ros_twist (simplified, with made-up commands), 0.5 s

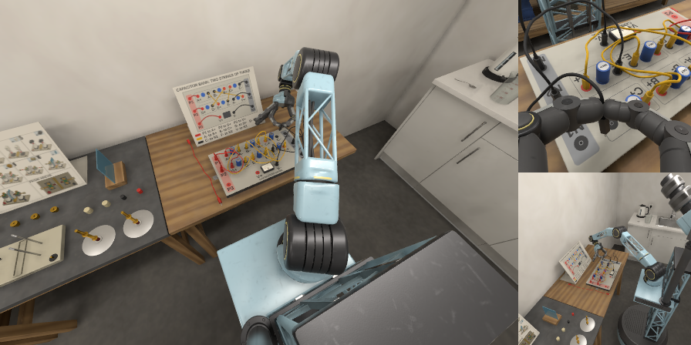R 640 -251 97, -71 47 -52, 55 83 1, 0, tips 0 -13 158, 30 126 156, 0 7 161, -30 126 155. Base. Camera 4 173 789, 51 -24 -83, -43 -90 0

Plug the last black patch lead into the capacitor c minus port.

twist: {linear: {x: -0.025, y: 0.041, z: -0.012}, angular: {x: 0.00, y: 0.00, z: 0.00}}
gripper: {position: 0.000}
thumb: {thumb_x: 0.000, thumb_y: 0.000, thumb_z: 0.000}
index: {index_x: 0.000, index_y: 0.000, index_z: 0.000}
middle: {middle_x: 0.000, middle_y: 0.000, middle_z: 0.000}
ring: {ring_x: 0.000, ring_y: 0.000, ring_z: 0.000}
cmd_vel: {linear: {x: 0.000, y: 0.000}, angular: {z: 0.000}}
